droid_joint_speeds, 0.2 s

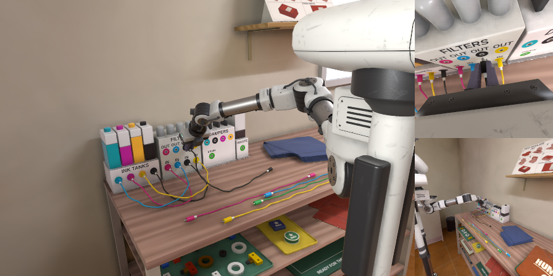R joints 37 106 -105 85 -109 50 60, 965 36 128, 66 0 -75, 1 -100 1, 13. Torso joints 619. Base. Camera -79 507 532, 84 -45 -31, -49 -87 -6

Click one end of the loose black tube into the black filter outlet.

[-0.06, -0.04, 0.02, -0.16, 0.15, 0.01, -0.23, 1.00, 0.000, 0.000, 0.000, 0.00]
